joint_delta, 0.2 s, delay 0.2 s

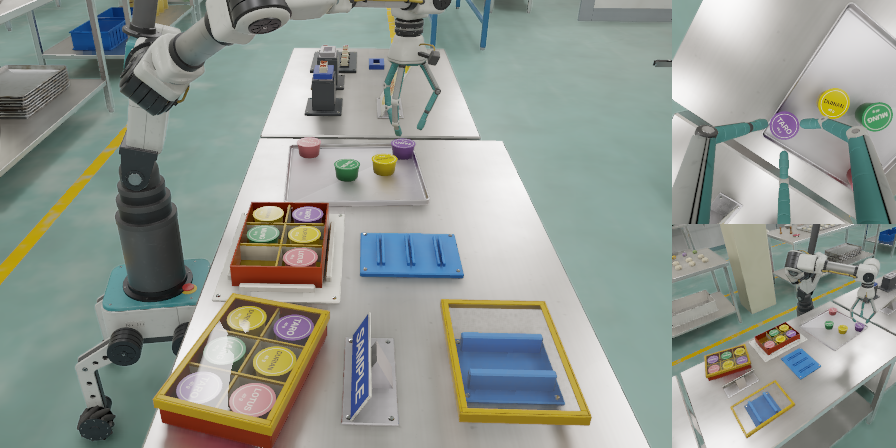R joints -28 141 41 80 -54 83 26, 646 -253 78, 0 0 -100, -100 5 0, 56, tips 0 -34 200, 30 17 200, -29 17 199. Torso joints 162. Base. Camera 317 -1563 598, 11 86 -50, 99 -13 -1

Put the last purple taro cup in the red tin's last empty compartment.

R496497497507497489502499t500500500i500500500m500501501 B500500500
